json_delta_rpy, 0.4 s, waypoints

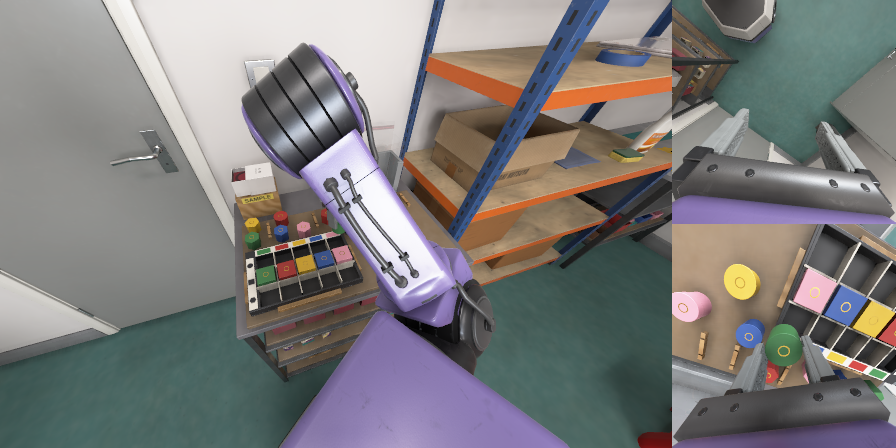R 406 -445 887, 0 -1 -100, -3 100 -1, 49. L 429 402 1100, 0 0 -100, 0 100 0, 94. Base. Head -50 47. Camera 101 -62 1379, 44 -53 -73, -77 -64 0

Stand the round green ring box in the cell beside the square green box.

{"right": {"position": {"x": 76.9, "y": 154.7, "z": -0.7}, "rotation": {"roll": 0.3, "pitch": -0.2, "yaw": -7.4}, "grip": 0.47}, "left": {"position": {"x": -0.1, "y": 0.0, "z": 0.0}}}
